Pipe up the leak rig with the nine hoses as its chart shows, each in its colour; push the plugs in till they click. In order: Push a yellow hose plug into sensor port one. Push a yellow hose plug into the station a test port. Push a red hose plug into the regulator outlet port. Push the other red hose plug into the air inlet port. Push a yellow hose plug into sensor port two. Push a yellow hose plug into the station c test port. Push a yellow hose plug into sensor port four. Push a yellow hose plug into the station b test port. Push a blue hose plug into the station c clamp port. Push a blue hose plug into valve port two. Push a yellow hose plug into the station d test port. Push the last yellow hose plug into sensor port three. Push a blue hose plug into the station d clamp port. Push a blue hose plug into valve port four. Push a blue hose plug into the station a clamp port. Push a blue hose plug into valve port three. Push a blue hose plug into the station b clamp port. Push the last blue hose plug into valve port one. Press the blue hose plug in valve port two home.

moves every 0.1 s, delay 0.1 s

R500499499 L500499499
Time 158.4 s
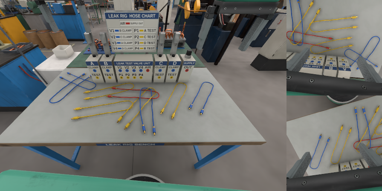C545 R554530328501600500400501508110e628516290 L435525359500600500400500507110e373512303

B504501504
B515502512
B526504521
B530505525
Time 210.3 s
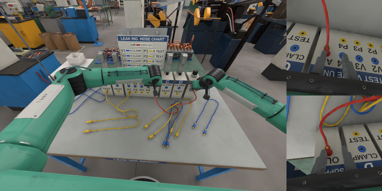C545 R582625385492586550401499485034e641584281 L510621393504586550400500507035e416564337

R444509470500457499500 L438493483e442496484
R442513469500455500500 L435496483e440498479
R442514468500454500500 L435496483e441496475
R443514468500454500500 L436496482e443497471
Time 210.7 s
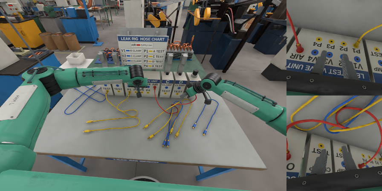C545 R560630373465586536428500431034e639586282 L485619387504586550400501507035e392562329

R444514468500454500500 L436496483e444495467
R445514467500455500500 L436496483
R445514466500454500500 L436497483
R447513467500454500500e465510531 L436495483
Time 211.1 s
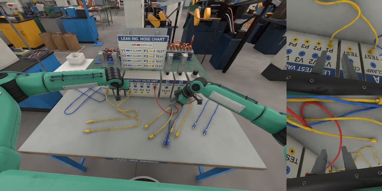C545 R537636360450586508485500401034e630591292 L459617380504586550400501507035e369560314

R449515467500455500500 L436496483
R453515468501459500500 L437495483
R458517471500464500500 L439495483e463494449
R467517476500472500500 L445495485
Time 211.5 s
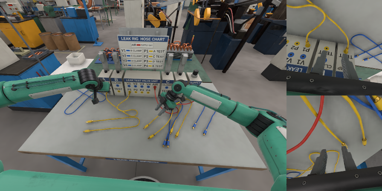C545 R517642347455586477546500411034e614596304 L433616373504586550400501507035e351559292

R476515482500481500500 L454496487500501500500
R487512489501491500500 L467497490
R494509494501497500500 L479498493
R499505497 L491498497
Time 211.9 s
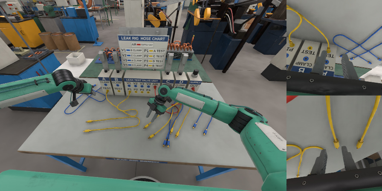C545 R508648341462587468565500424034e607598307 L415614369505586550400501508035e344558278

hold
hold
hold
hold
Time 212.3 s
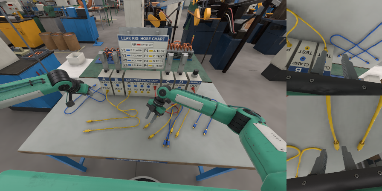C545 R507649340462587468565501424034e607599307 L413614369505587550400501508035e344558278

hold
L502499498
R502499500 L503499499
L503499499
R502499499
hold
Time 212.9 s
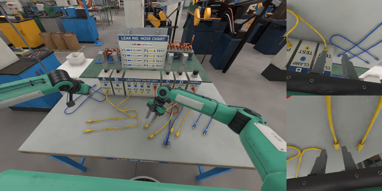C545 R508649340462587468565501424034e607599307 L414614369504587550400501508035e344558278

hold
R499503496
R497507492500501499500e498501499
R495513489500502499500e498504498
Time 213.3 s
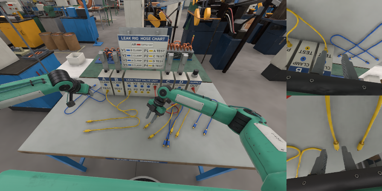C545 R507650339462587468565500424034e607599307 L414614369505587550400501508035e344558278

R494516489500502500500
R494517491
R495513494
R497509496
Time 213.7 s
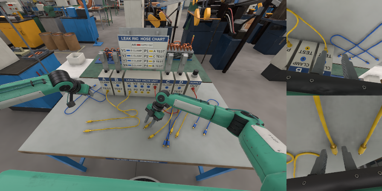C545 R504656336462587468564500423034e606603306 L414615369505587550400501508035e344558278

R498505497
hold
R500500498
R500500498500500500466
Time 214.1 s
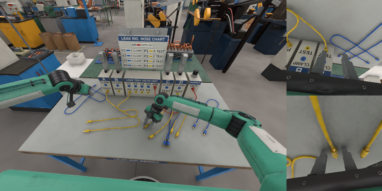C545 R504658335462587468564500423034e605603306 L414615369505587550400501508035e344558278

hold
hold
hold
hold
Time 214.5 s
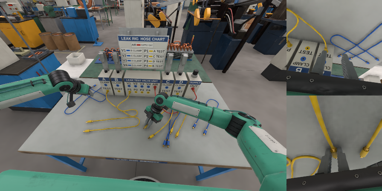C545 R504658335462587468564500423014e605603306 L414615369505587550400501508035e344558278

R500495499
R500488499
R501480499
R501476499
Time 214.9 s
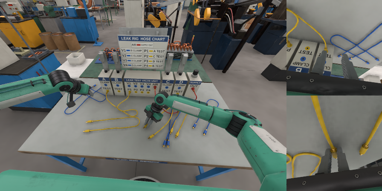C545 R504654335462587468564500423014e606602306 L414615369505587550400501508035e344558278

R501478499
R501483499
R501490499
hold
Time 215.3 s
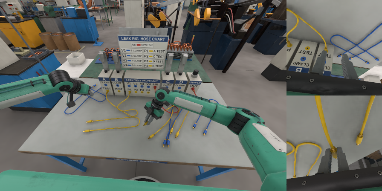C545 R504647335462587468564500423014e607599307 L414615369505587550400501508035e344558278

hold
hold
hold
hold
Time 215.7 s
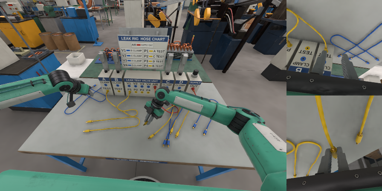C545 R504647335462587468564500423014e607599307 L414615369505587550400501508035e344558278

hold
hold
R499498503500505500500
R496496508500511500500
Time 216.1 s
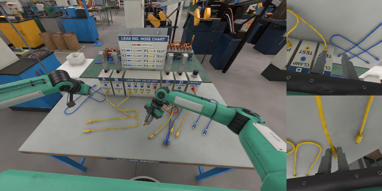C545 R503647336460587470560500420014e607599307 L414615369505587550400501508035e344558278

R492492516500519500500
R489489522500527500500e500496502
R487487529501535501500
R485485534501540501500
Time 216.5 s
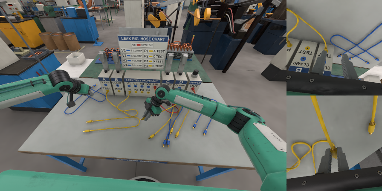C545 R498643346452587489522500402014e607598308 L414615369505587550400501508035e344558278

R485484536501542501500
R485483537500543500500
R486484536500543500500
R486484536501543501500
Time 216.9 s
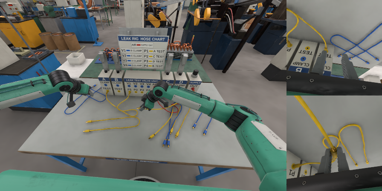C545 R492637360453587515469499405014e602598311 L414615369504587550400501508035e344558278

R487484535501543501500
R489485535501543500500
R489488535501543500500
R490493534501543500500
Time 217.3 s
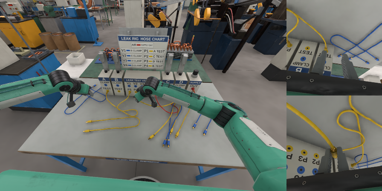C545 R487632377472586542416499446014e589598316 L414615369504587550400501508035e344558278

R490504532500542500500e451501511
R492516530500539500500e450503508
R494526526501533499500
R496532522501526499500
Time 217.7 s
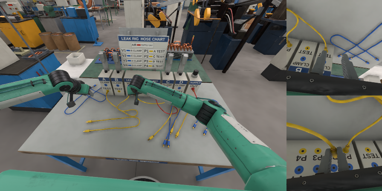C545 R484639390497586550400500495014e570599319 L414615369504587550400501508035e344558278

R498529518501517500500
R500523514500509500500
R501514510
R501507507500501500500
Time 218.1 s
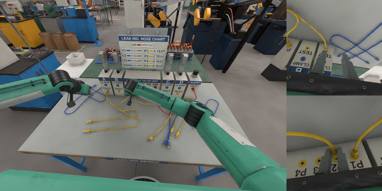C545 R483648395503586550400500507014e561602318 L414615369504587550400501508035e344558278

R502502504
R501500502
hold
hold
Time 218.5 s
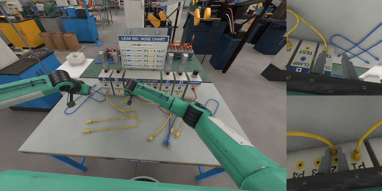C545 R483648397504586551400500507014e560602318 L414615369505587550400501508035e344558278

hold
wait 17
R502498501
R502497503499500500500
R502497504
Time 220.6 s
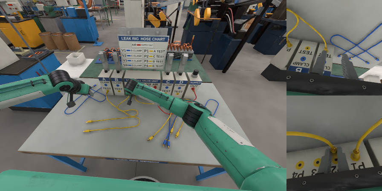C545 R483648398504587550400500507014e560601319 L414615369505587550400501508035e344558278

R501498504
R502499507
R502498509
R502498511
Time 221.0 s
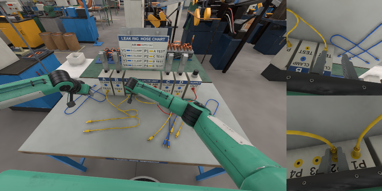C545 R483648400504587549400500507014e558600319 L414615369505587550400501508035e344558278

R502499512
R502499510
hold
R501499501
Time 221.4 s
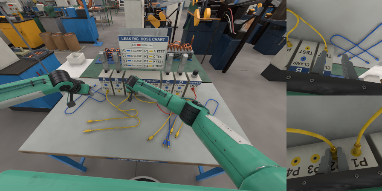C545 R484648403504587548400500507014e556599320 L414614369505586550400501508035e344558279

R501499496
R501499495e504499500
hold
hold
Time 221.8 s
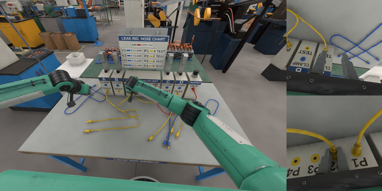C545 R484648402504586550400500507014e558599319 L414615369505587550400501508035e344558278

hold
R501498497500500500500
R501498498500500500517
hold
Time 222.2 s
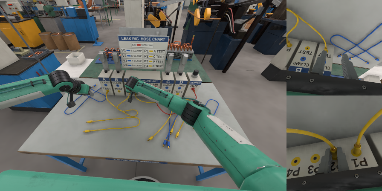C545 R484648402503586550400500507015e558599319 L414615368505587550400501508035e344558278

hold
R501499499
R501499499 L502499499
R501493496 L507500497500505500500
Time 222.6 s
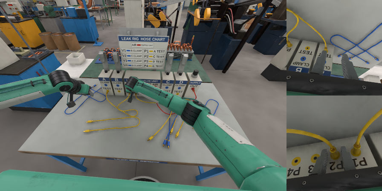C545 R484648402503586550400500507031e558599320 L414615369505587550400501508035e344558278

R502486492500500500504 L514501495500512500500
R506476487 L524504491500521500500
R513468483 L534506487500530500500
R523463480 L542509483500538500500
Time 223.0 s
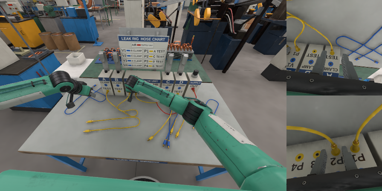C545 R485641398504586550400500507035e563598320 L421616366515587547404501529035e345559279

R534464479e538492501 L548510481500544500500
R545471480e546494497 L550510480500546500500
R553478481e551498492 L550510479500546500500
R558486480e553501487 L549511478500547499500
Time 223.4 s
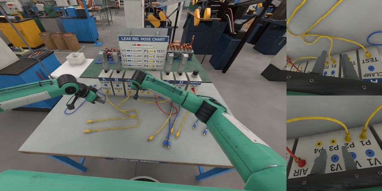C545 R502627389503586551400500507035e582596319 L443622358542587526446500584035e348560286

R560490479e555501483 L547511477500547499500
R560492479e554500479 L546510477501547499500e526507539
R560493479e553499476 L545510476501547500500e532508543
R561492479e552497472 L544510477500547500500e537510546
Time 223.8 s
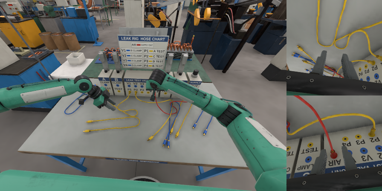C545 R526623381503586551400500507035e605596310 L462627348549587494511500599035e358563301

R561492479e551495469 L544511478500547500500e543513547
R561493479e550493467 L543511478500547499500e550513544
R561493478500501500500e548492464 L541511478500547499500e555513542
R561492478e546489461 L540510479501547500500e560511540
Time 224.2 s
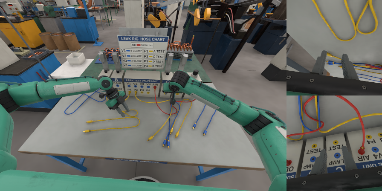C545 R548621374503586550400500507035e626593295 L477631340538586467565501576035e377568319

R560492479 L540510480501546500500e566509538
R560492479 L539512480500546500500e569510533
R559492479 L539512482500546500500e573509528
R558492479 L538511483500547499500e574507522
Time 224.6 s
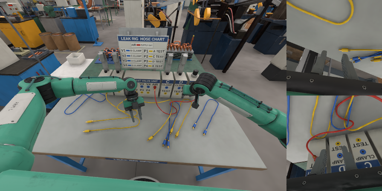C545 R572618365503586551400499508035e643587276 L493636332509586450598501519035e405572333

R557491479 L537511484500546499500e575505516
R551492481 L533513484500542500500e571504510
R543493484 L529514486501537500500
R531495488 L520514488501529499500
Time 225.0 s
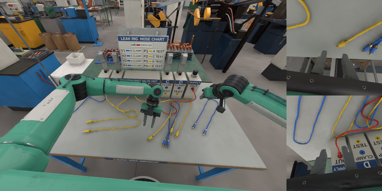C545 R595615357503586550400499508035e653578257 L508641326477586454590501457035e433574338

R520496492 L511514490500520499500
R508497496 L502512493500510499500
L498509495
L498505496501501500500
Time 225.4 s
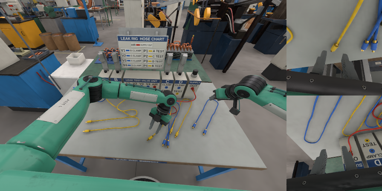C545 R603614355503586550400499508035e655575252 L513647323468586461577500436035e440577337

hold
L500499499500500500500
hold
hold
